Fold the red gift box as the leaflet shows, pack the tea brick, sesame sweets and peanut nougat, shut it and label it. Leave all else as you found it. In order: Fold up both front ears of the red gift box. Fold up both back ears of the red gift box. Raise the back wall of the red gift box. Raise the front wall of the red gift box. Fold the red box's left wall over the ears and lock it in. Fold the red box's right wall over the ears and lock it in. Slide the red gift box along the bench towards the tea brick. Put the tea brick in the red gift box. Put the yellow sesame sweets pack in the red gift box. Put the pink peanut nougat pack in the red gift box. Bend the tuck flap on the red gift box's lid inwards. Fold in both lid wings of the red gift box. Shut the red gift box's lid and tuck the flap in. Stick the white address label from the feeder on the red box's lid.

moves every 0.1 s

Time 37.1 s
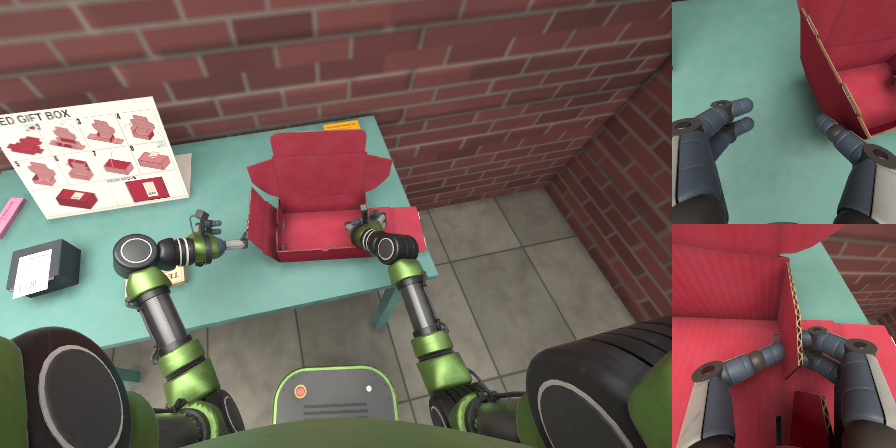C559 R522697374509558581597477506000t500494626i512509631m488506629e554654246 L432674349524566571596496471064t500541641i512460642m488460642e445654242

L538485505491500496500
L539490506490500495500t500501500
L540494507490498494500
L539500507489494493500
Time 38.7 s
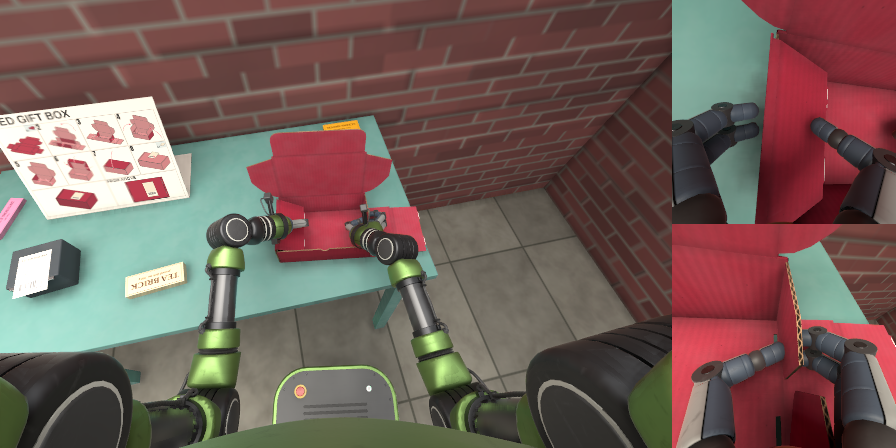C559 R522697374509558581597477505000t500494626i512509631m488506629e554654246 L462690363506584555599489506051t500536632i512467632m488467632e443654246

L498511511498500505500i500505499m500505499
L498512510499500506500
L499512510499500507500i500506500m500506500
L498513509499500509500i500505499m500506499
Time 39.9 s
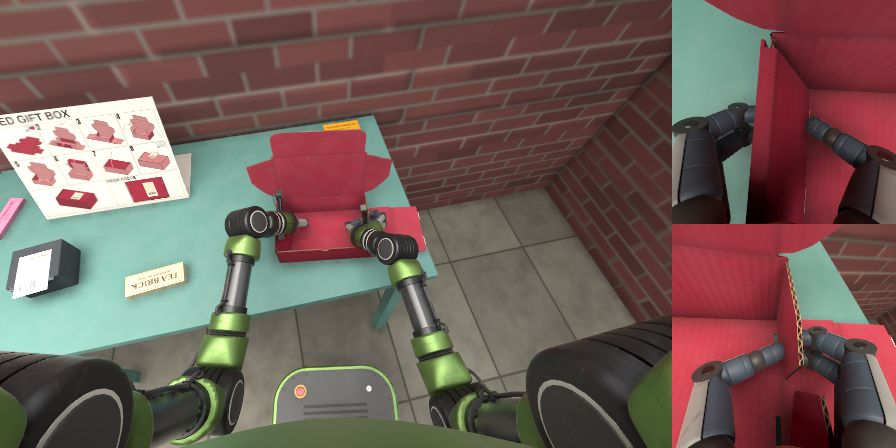C559 R522697374509558581597477506000t500494626i512509631m488506629e554654246 L459698370487584553599512505031t500531632i512481629m488483629e443654254

L497498500499500500500t500481491
L497499500t500483488i500518494m500517494
L497499500499500499500
L498500499499500499500t500486491i500516495m500515495
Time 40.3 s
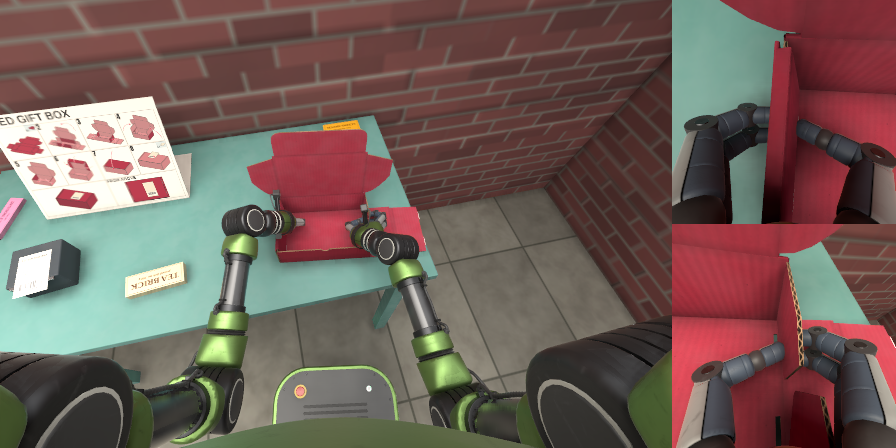C559 R522697373509558581597477506000t500494626i512509631m488506629e554654246 L458698370487585552599511506009t500518625i512490627m488492627e443654254

L499500499499500498500t500489495i500515494m500514494
L500499499500500495500i500514494m500514494
L501499499500500490500t500491497i500514493m500514493
L501499498501500487500i500514492
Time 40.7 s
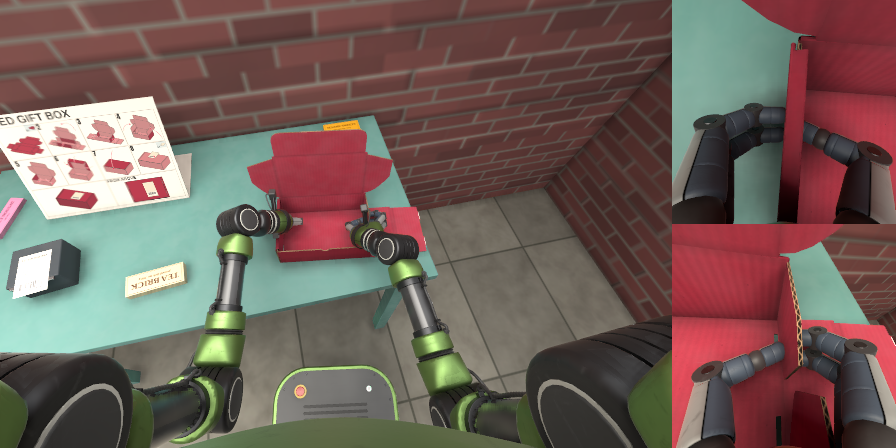C559 R522697373509558581597477506000t500494626i512509631m488506629e554654246 L457698370493586551600504506004t500516626i512495628m488495629e443654254

L502500498501501486500t500489496i500514492m500514492
L502500499501501486500t500488495i500514491m500515490
L502500499501500487500
L503500499501500491500
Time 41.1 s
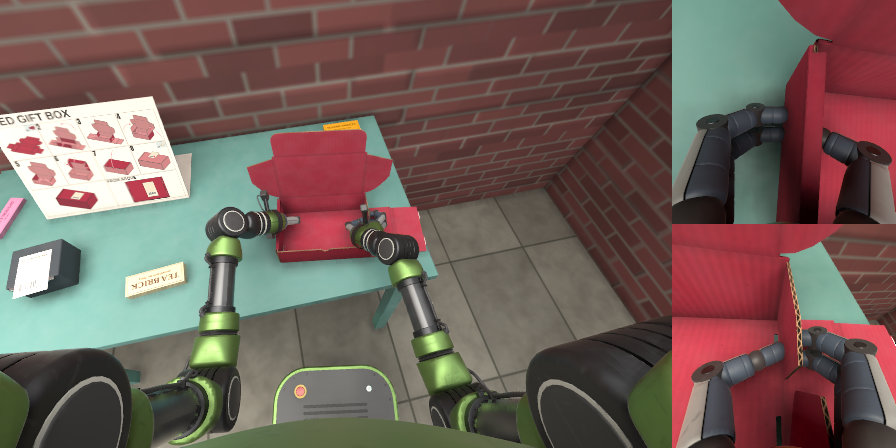C559 R522697373509558581597477506000t500494626i512509631m488506629e554654246 L457698370505585552599490506005t500517628i512496629m488495629e442654254

L503500499500500495500
hold
hold
Lt500486493i500514489m500516488
L503500500500500498500
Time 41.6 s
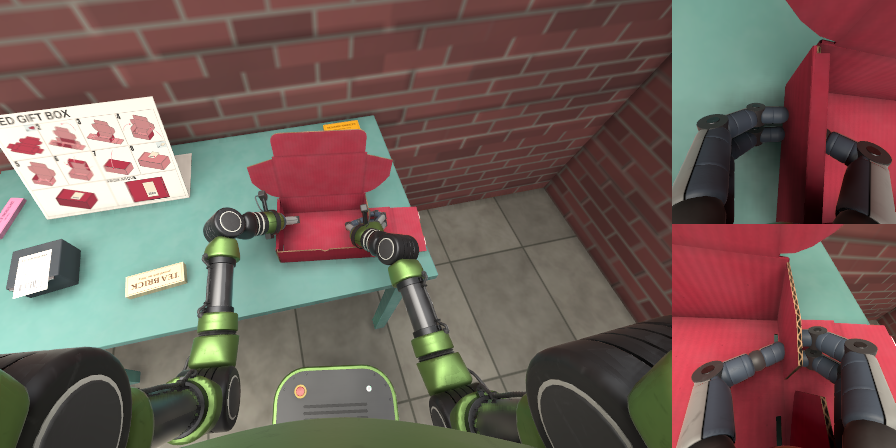C559 R522697373509558581597477506000t500494626i512509631m488506629e554654246 L457698370508585552599487505005t500518628i512496629m488495629e442654254

L503500499500500494500
L503500499500499490500
L503500499500499491500
hold
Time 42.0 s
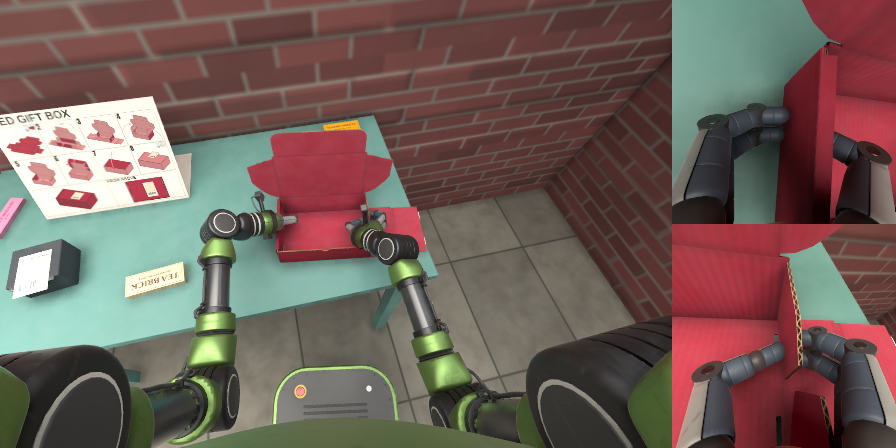C559 R522697373509558581597477506000t500494626i512509631m488506629e554654246 L457698370515584553598479505006t500518629i512496629m488494629e442654254

hold
Lt500486493m500518487
hold
L504500499500500500500
L504500499500500505500
L504501499499500512500
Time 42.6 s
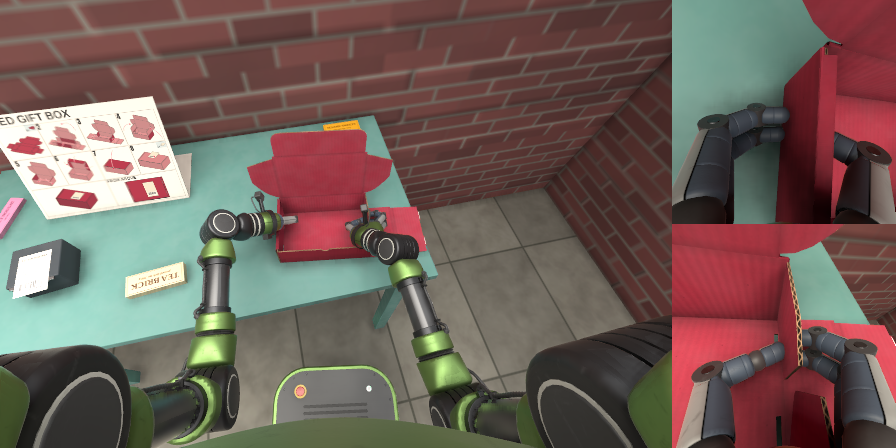C559 R522697373509558581597477506000t500494626i512509631m488506629e554654246 L457698370515584553598480505006t500518629i512496629m488494629e442654254

L504501499498499516500t500486494i500514488
L504502499498499518500
L503502499498499519500
L503503499499500518500t500488495i500515487m500516486
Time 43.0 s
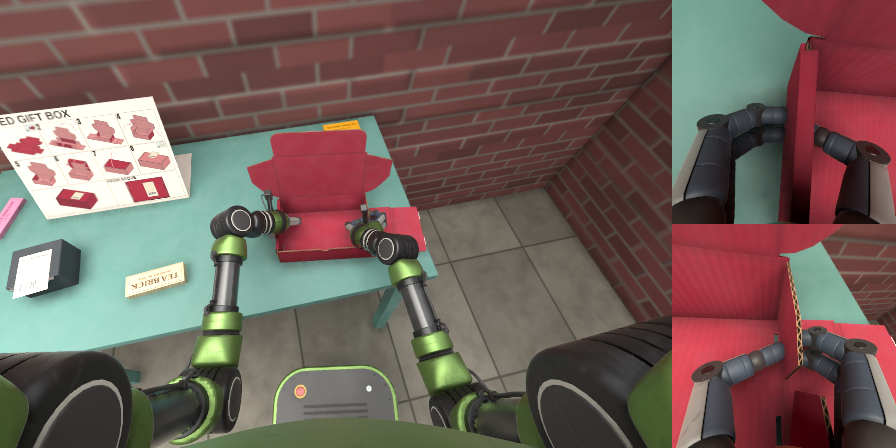C559 R522697374509558581597477506000t500494626i512509631m488506629e554654246 L457698370496586552600502506004t500517629i512496629m488496629e443654254

L503507499499500513500
L502511499t500489496i500516486
L502515499499500503500
L502519499t500484489i500513493m500512493
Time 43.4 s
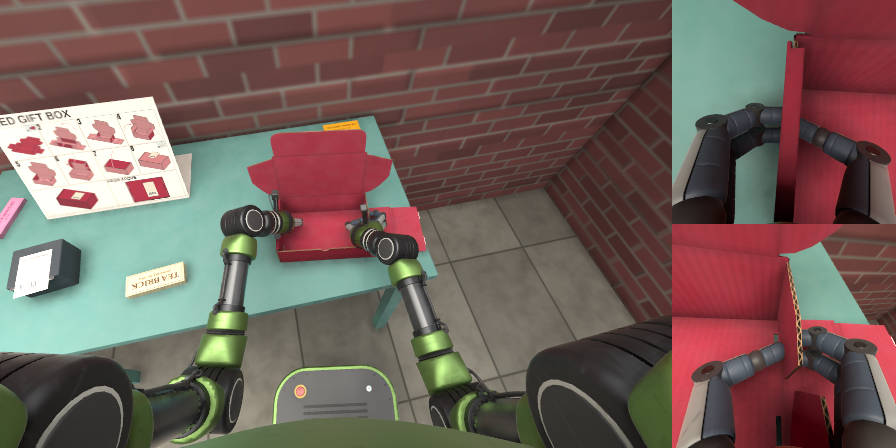C559 R522697374509558581597477506000t500494626i512509631m488506629e554654246 L457699371487584552599512506003t500517628i512495628m488497628e443654255

L502523499
L502526499
hold
L501525498
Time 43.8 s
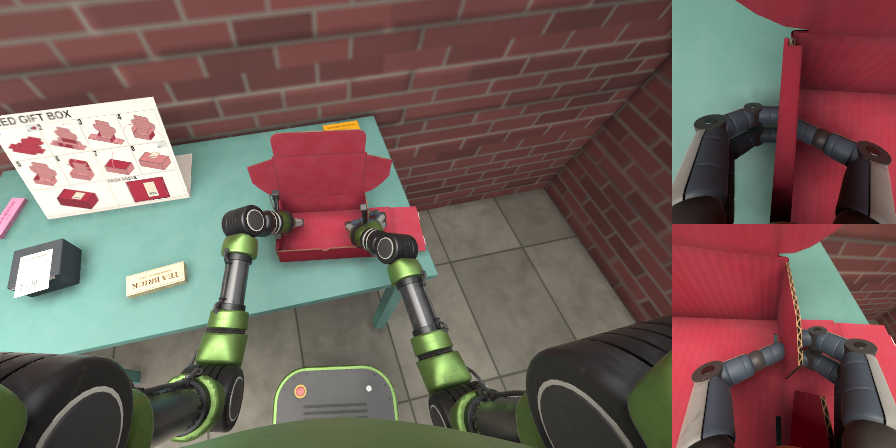C559 R522697375509558581597477506000t500494626i512509631m488506629e554655248 L457700372487585552599512506003t500515625i512494629m488495628e443654257

R500502502500500500500 L500501502500500500500
hold
hold
hold
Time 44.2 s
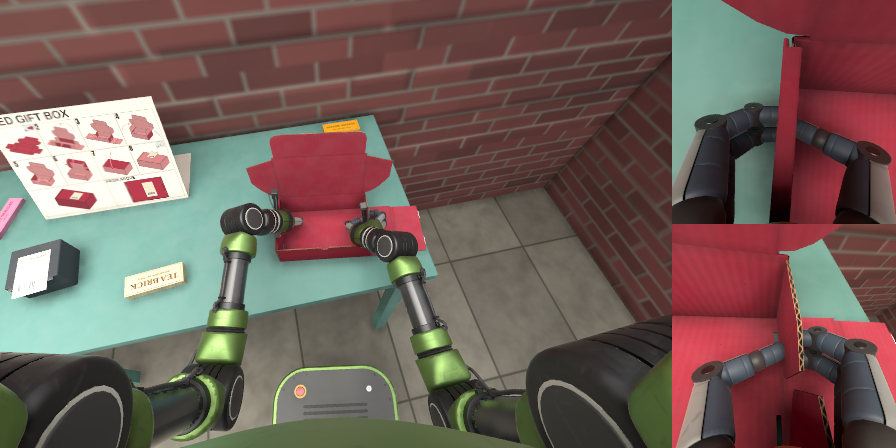C559 R522697374510560579597477505000t500494626i512509630m488506629e553654246 L457699371487585551599511506003t500515625i512494630m488495629e443654255

hold
hold
L500505498
R500500499 L500508498
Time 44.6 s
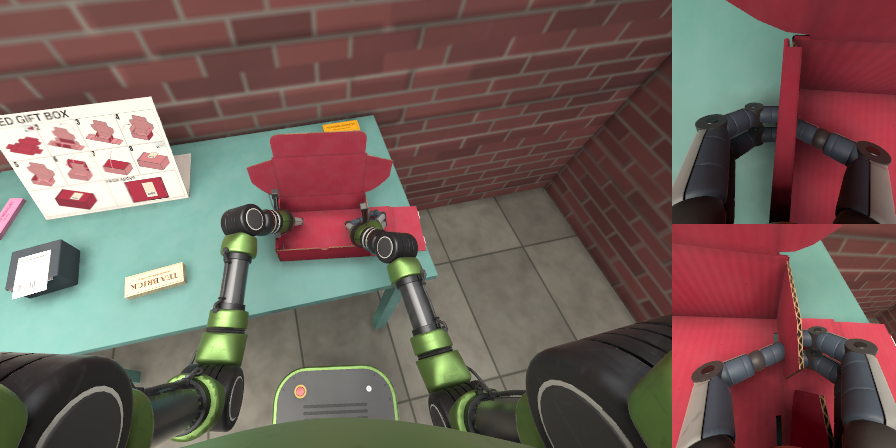C559 R522698374510559580597477505000t500494626i512509630m488506629e553654246 L457699371487585551599512506003t500515626i512494630m488496629e443654255

L500511498
L500514498
L500517498
L500519498
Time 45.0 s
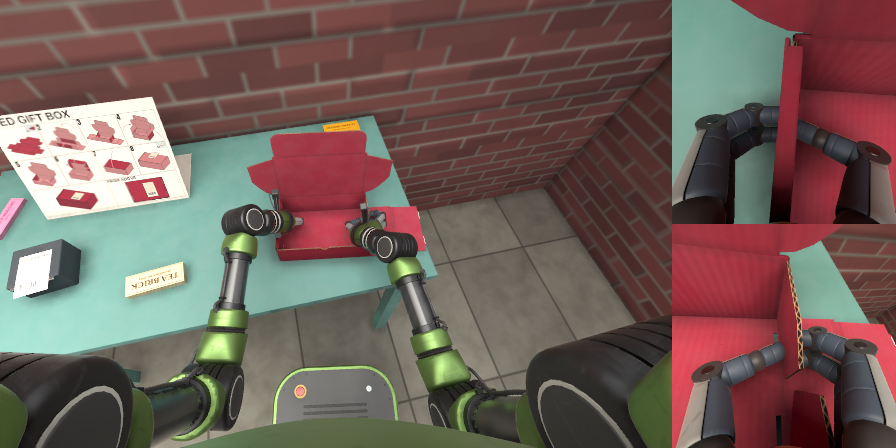C559 R522698374510559580597477505000t500494626i512509630m488506629e553654247 L457699372487584552599511506003t500515625i512494629m488495629e443654256

hold
L499519498
hold
R500501501500500500500 L500501501500500500500
hold
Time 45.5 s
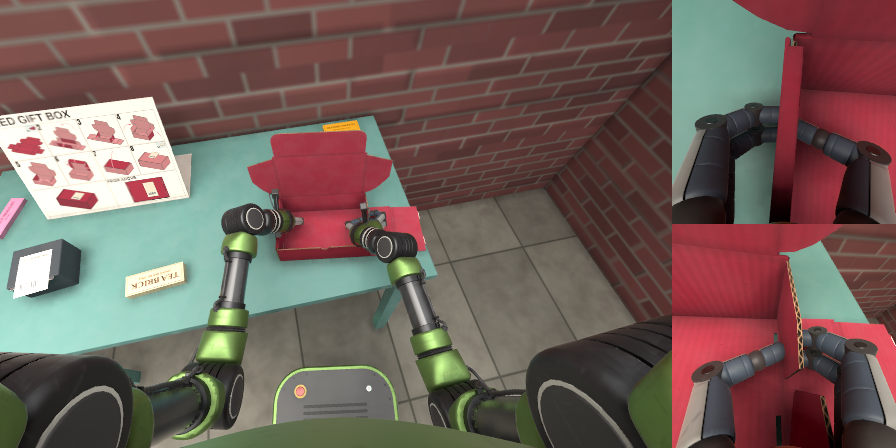C559 R522698375510559580597477505000t500494626i512509630m488506629e553654248 L457699372487585551599511507003t500515625i512494629m488495629e443654257

hold
hold
hold
R500499499t500512491i500487492m500489492
R500498499t500506496i500494497m500495497
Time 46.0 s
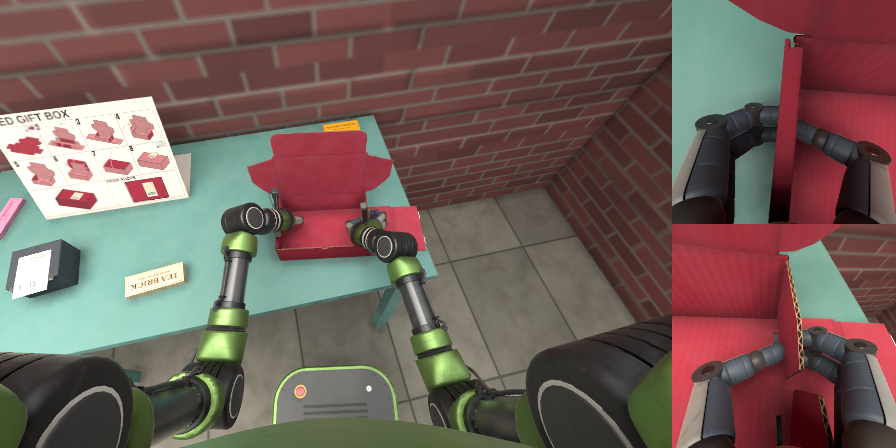C559 R522698374510559580597477504000t500494626i512509630m488506629e553654247 L457699372487585551599511507003t500515625i512494630m488495629e443654256

R500496499t500499500i500499500m500500501
R500493498500499500500t500498500i500501500m500502500
R501484491495499503500t500497500i500503500m500503500
R503475483489499507500t500497499i500504499m500504499
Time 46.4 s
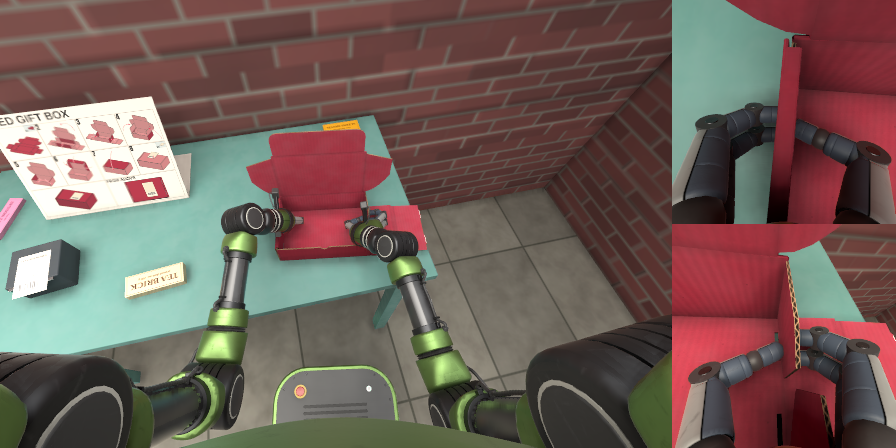C559 R522695373510560579597478505002t500491627i512511631m488508630e554654246 L457699371487585551599511507003t500515625i512494630m488496629e443654255

R505468478485498509500t500490501i500510499m500511500
R506466476484498510500t500481502i500517500m500519501
R506465476484499510500t500474510i500523507m500525507
R507466475484499510500t500477513i500521511m500521510
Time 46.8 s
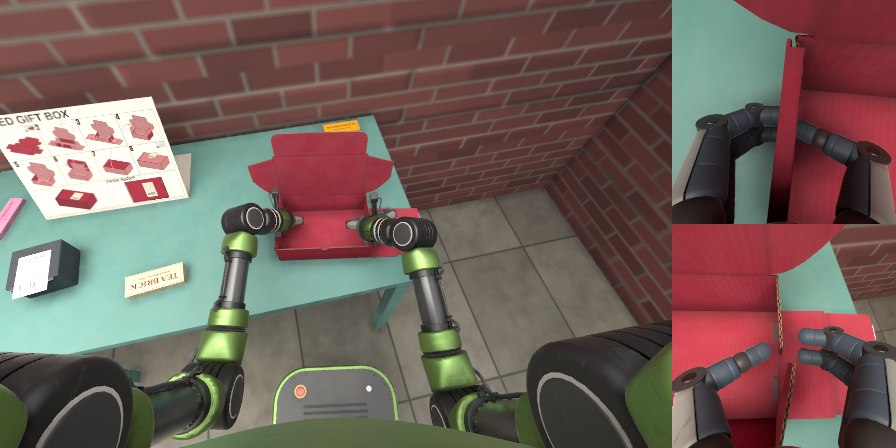C559 R523685365501574567599490510034t500474630i512526632m488524632e553654245 L457699372487585551599511507003t500515625i512495630m488495630e443654256

R516473475488497508500i500514510m500513509
R528481475493495506500t500492506i500507506m500508507
R541491474498494503500m500504503
R550497473502493502500
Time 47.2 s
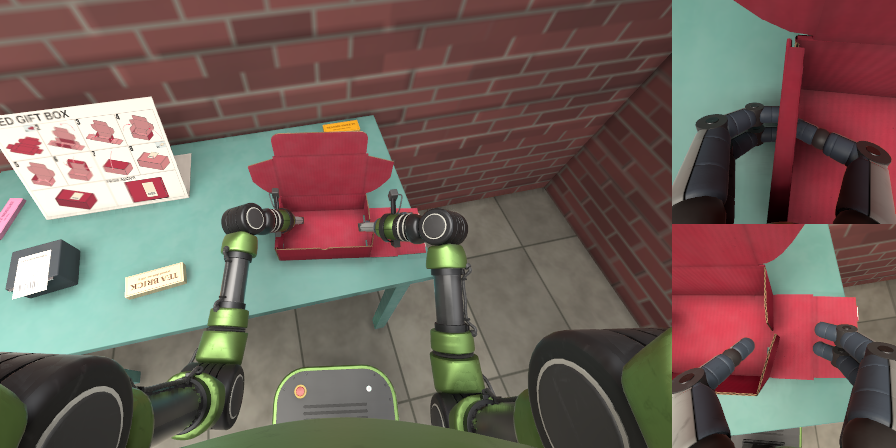C559 R531677356491581559599500515064t500459641i512540642m488540642e553654243 L457699371487585551599511507003t500515625i512495630m488495630e443654255

R555501473505492501500
R556502473506492501500 L500503499500500499500
R554504475507492501500 L499503499500500495500
R551507477508492501500 L498503499501500490500
